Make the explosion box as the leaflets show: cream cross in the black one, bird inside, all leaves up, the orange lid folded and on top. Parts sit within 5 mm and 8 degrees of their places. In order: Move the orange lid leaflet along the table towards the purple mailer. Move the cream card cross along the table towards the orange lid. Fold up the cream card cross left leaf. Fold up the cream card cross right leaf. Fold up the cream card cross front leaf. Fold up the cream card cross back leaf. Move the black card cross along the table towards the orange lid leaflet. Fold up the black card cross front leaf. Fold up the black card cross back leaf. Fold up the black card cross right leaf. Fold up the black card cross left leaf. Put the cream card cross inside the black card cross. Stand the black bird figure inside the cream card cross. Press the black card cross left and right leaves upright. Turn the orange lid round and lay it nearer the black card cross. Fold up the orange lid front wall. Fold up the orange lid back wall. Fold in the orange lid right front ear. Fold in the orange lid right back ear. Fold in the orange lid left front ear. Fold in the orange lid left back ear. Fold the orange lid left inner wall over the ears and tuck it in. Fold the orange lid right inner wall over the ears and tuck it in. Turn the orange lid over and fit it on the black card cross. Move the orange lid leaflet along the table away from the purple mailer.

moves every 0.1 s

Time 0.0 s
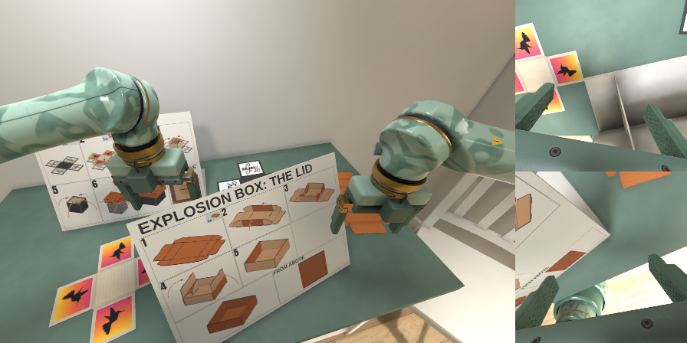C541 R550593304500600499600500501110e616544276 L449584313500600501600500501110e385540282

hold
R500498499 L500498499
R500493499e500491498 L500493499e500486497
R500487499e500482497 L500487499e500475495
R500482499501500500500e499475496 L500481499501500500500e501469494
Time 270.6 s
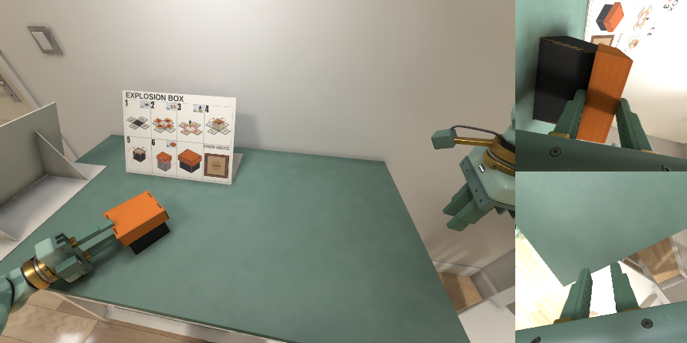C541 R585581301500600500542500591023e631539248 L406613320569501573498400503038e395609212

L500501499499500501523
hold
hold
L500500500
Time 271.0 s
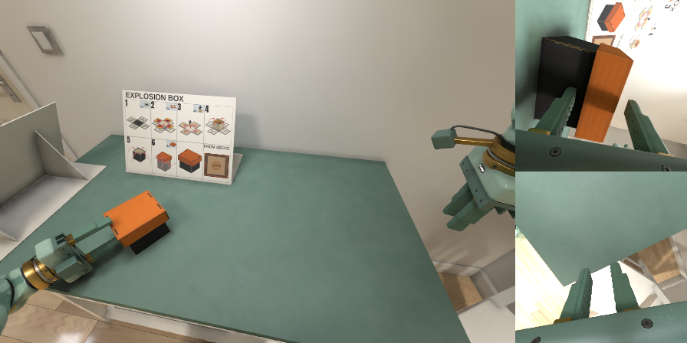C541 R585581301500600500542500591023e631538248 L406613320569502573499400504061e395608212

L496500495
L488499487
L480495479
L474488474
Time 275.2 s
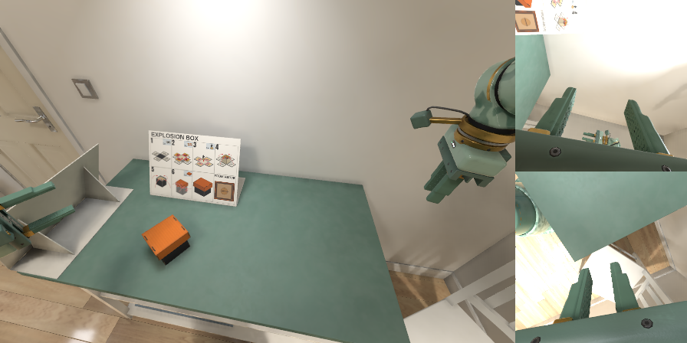C541 R585580316500600500542500591023e628540260 L391583319569502573499400504061e379594212

hold
hold
hold
R500499500500500500500
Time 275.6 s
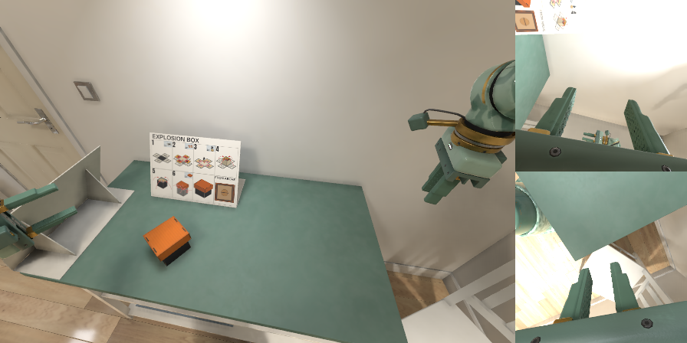C541 R584581317500600500542500591023e628541261 L391585320569503573499400504061e380595213

hold
R499499500500501500540 L500499499500500501500
R489502504500504501500 L502500500500500507500
R476506509501509503500 L504502500501501515500
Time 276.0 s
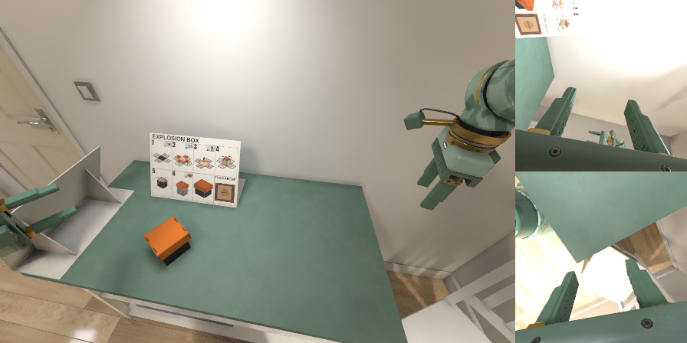C541 R581582318499600500545500589064e627541262 L392585320568507573506400504061e379595213

R462510514501514505500 L506503499502503524500
R453512518501518507500 L507504499503505530500
R449513520501519508500 L508505498503507532500
R449514520501519508500 L508505498502508532500
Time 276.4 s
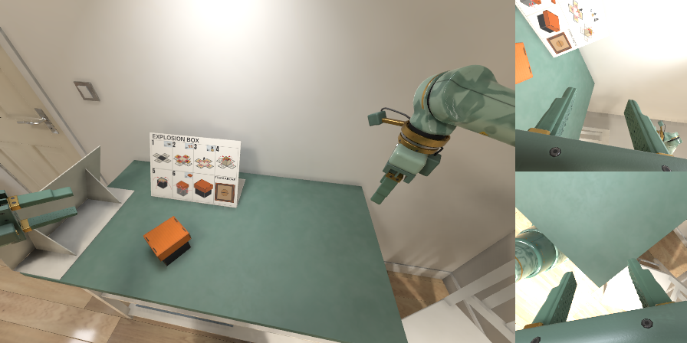C541 R562587326490599503566504575063e620543273 L395587319565533568547412498061e374589213

R448514520501520508500 L508504497502510532500
R448513519500520508500 L507504497501512531500
R448513519500520508500 L507504497501514530500
R448513520499519509500 L506504497500516530500
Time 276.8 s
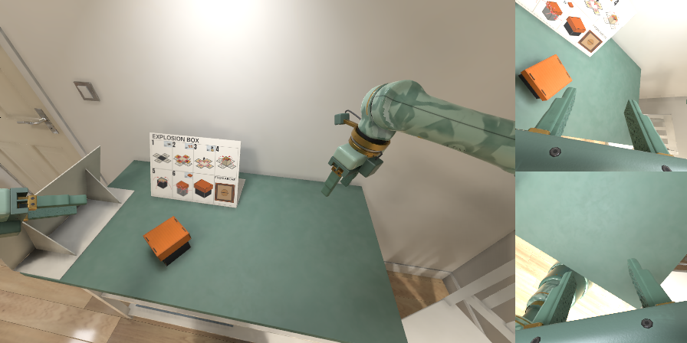C541 R541593334481598506584513553063e609546285 L398589318555560558580441485061e367579216

R449514520499519509500 L506503497499517528500
R449513520499519509500 L507503496498519528500
R449513519498519509500 L506503496497520527500
R449513519498519509500 L505502496496521525500
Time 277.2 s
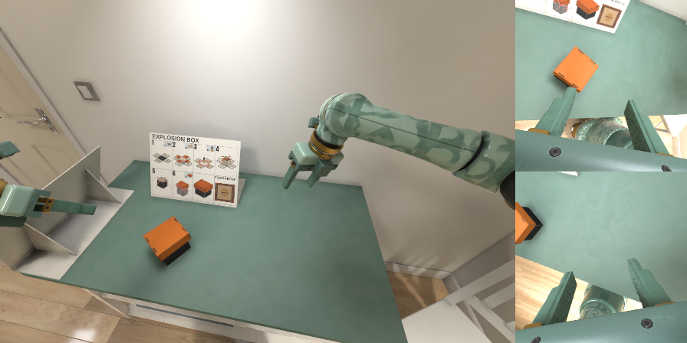C541 R519599342472596509593525527063e596551295 L401591317540581543589476462061e360563224

R448513520497519510500 L506502496495522524500
R448513520497519510500 L505501496494523523500
R449514520496519510500 L504501495492524522500
R449513520496519510500 L505501495491525520500
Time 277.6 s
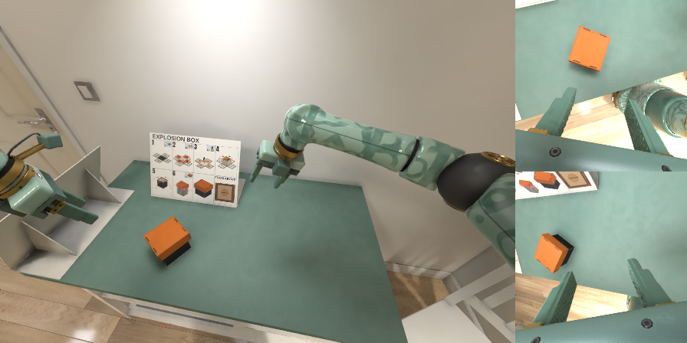C541 R497605350462592512592538499063e579556301 L403592315521595523576499435061e359532236

R450513520496518510500 L506501495490525518500
R450512519496517510500 L506500496489525517500
R456511516496515509500 L505499496489523514500
R466508513496512507500 L504499497491518510500
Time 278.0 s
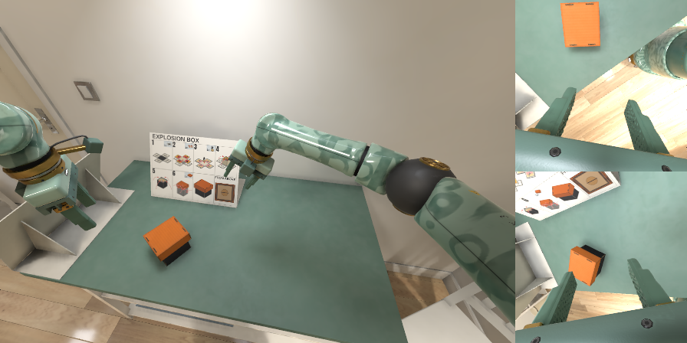C541 R478610358454588515584548476063e561560303 L405592314503600503549501413061e369512252

R480504508498508504500 L502499498495510505500e508494513
hold
L500499499500500500500
hold
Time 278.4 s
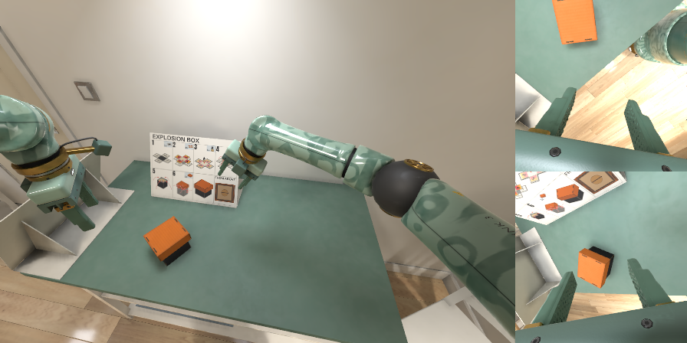C541 R474611359453587516582550471063e555561304 L405592314500600500543500410061e371511256

R501500500
B501504501
B502512503
B503522505
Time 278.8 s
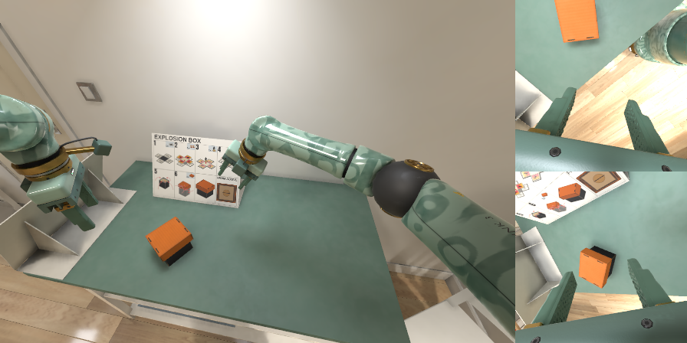C541 R474611359453587516582550471063e554561304 L405592314500600500544500410061e370511256

B504531507
B505538508
B506544509
B507549510
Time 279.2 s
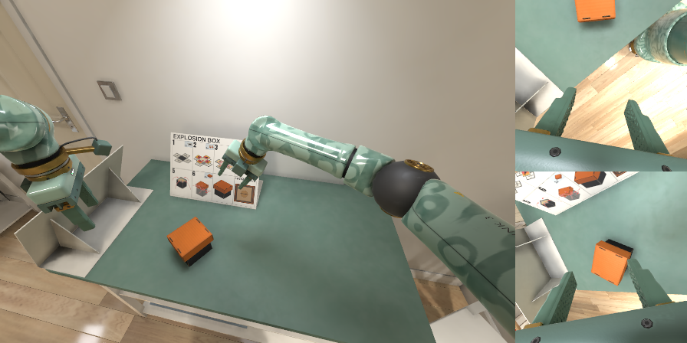C541 R474611359453587516582550471063e558561303 L405592314500600500544500410061e373511256

B507552511
B507553511
B507553511
B507549511
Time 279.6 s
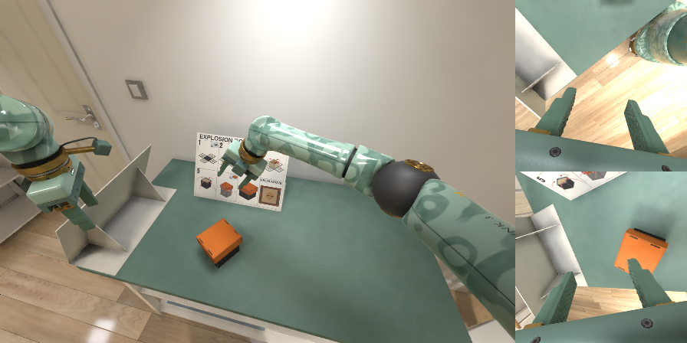C541 R475611359453587516582550471063e559561303 L405593314500600500544500410061e374511256

B506545510
L502499499 B506539508
B505531506
B503522505
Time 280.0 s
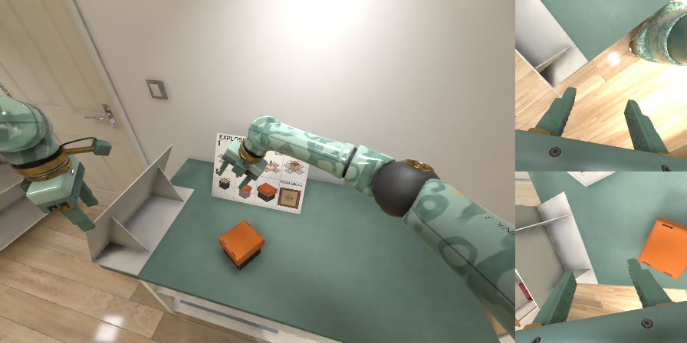C541 R475611359453587516582549471063e558561303 L406593314501600500544500410061e373511256

B501513503
B501507501
B503509502
B506519504
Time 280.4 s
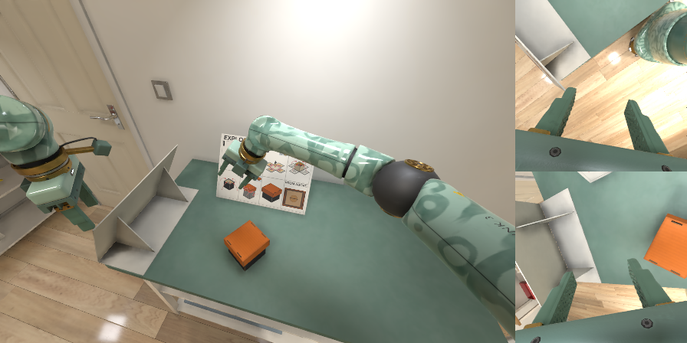C541 R474611359453587516582550471063e554561304 L405592314500600500544500410061e370511256

B509530506
B511539508
B513547511
B514553512
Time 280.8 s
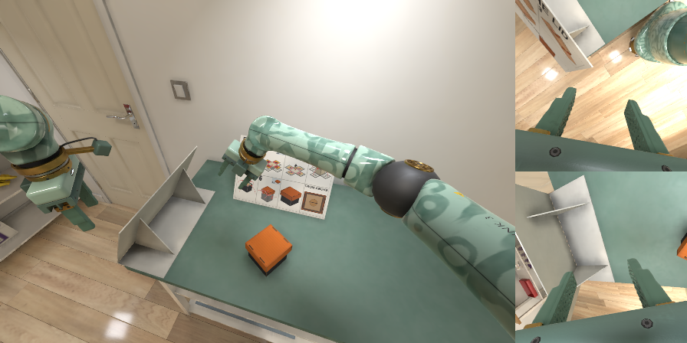C541 R474611359453587516582550471063e559561303 L405592314500600500544500410061e374511256

B515556512
B516557512
B516555512
B514551511
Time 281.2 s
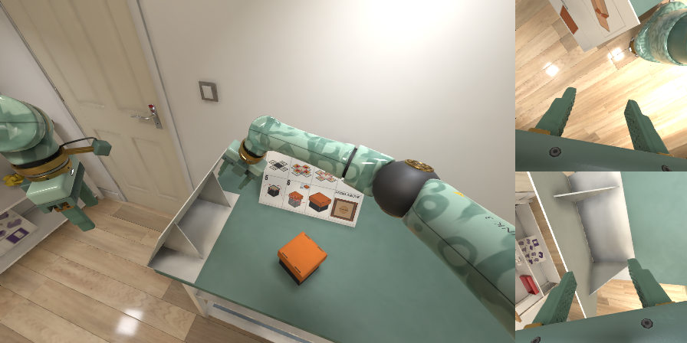C541 R475611359453587516582549471063e559561302 L406593314501600500544500410061e374511255

B512543509
B510536507
B507525505
B504514503
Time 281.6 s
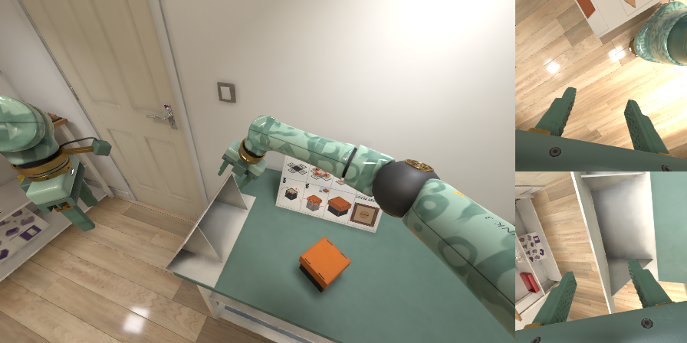C541 R475611359453587516582549471063e557561303 L406593314501600500544500410061e372511255

hold
hold
hold
hold
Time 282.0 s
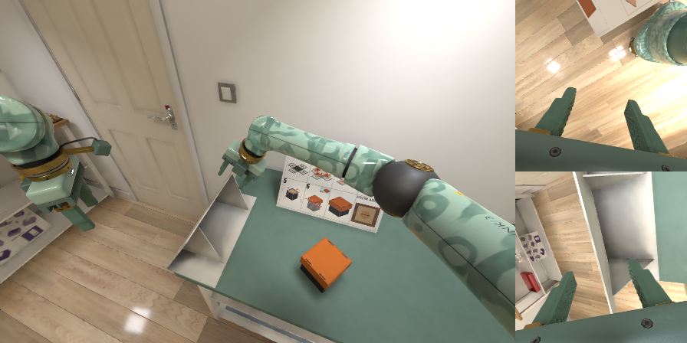C541 R474611359453587516582550471063e555561304 L405592314500600500544500410061e370511256

hold
hold
hold
hold
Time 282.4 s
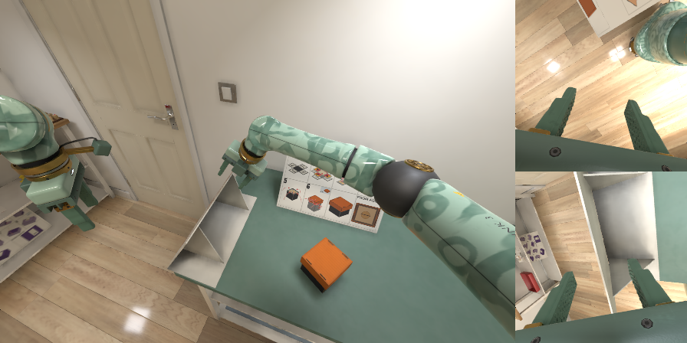C541 R474611359453587516582550471063e555561304 L405592314500600500544500410061e371511256

hold
hold
R489516500
R478531501
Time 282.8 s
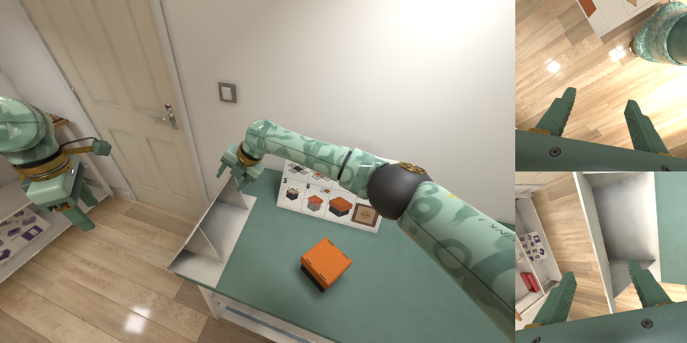C541 R471616359453587516582550471063e553562303 L405592314500600500544500410061e370511256

R476536502500501500500
R480532504
R489520503
hold
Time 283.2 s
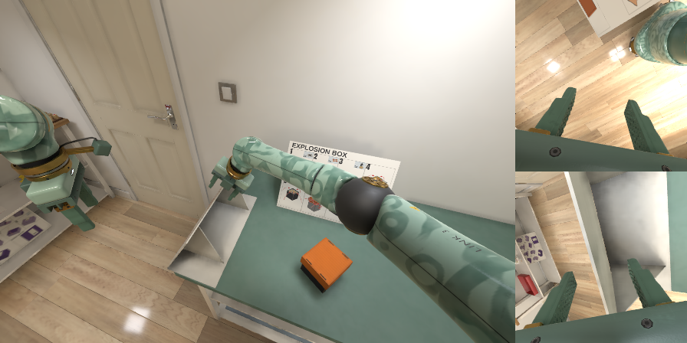C541 R465626361453587516582550471063e540567300 L405593314500600500544500410061e371511256

R501500500
hold
R500500500501500500460
R500500500500500500460
